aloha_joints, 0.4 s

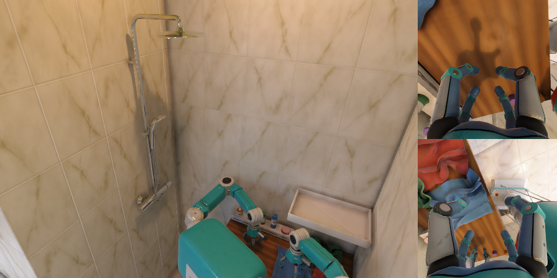R joints 142 82 -106 137 -52 78 117, 302 -233 187, 0 0 -100, -71 70 0, 81, tips 0 -47 123, 47 0 123, 0 47 123, -47 0 123. L joints 97 37 -70 122 -83 90 -30, 336 52 76, 1 0 -100, -71 -70 0, 43, tips 0 28 122, 28 0 123, 0 -29 123, -29 0 123. Torso joints 330. Base. Camera -507 -621 1357, 53 69 -49, 79 -61 0
[1.686, 0.646, -1.213, 2.134, -1.444, 1.576, -0.520, 0.34, 0.000, 0.028, 0.122, 0.028, 0.000, 0.123, 0.000, -0.029, 0.123, -0.029, 0.000, 0.123, 2.470, 1.438, -1.842, 2.396, -0.912, 1.369, 2.037, 0.64, 0.000, -0.047, 0.123, 0.047, 0.000, 0.123, 0.000, 0.047, 0.123, -0.047, 0.000, 0.123, 0.330, 0.000, 0.000, 0.000]

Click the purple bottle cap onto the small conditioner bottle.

[1.665, 0.653, -1.222, 2.083, -1.448, 1.573, -0.584, 0.35, 0.000, 0.028, 0.122, 0.029, 0.000, 0.123, 0.000, -0.029, 0.123, -0.029, 0.000, 0.123, 2.433, 1.400, -1.855, 2.336, -0.925, 1.363, 2.000, 0.65, 0.000, -0.048, 0.124, 0.047, 0.000, 0.124, 0.000, 0.047, 0.124, -0.048, 0.000, 0.123, 0.330, -0.011, -0.001, 0.116]
